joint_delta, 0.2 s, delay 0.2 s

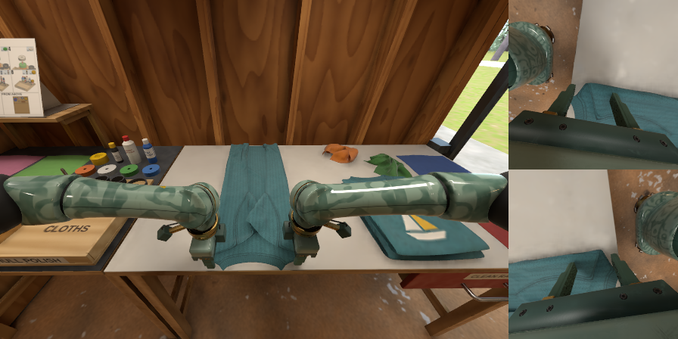R joints 100 33 -105 113 101 -89 19, 465 -115 851, 13 1 -99, -99 0 -13, 64. L joints 99 33 -104 113 102 -90 20, 458 113 848, 12 -1 -99, 99 1 12, 64. Torso joints 266. Base. Head 0 35. Camera 185 0 1317, 81 0 -58, 0 -100 0

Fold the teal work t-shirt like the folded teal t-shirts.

R476497495489470515495500 L476497495488469514494500 B500500500
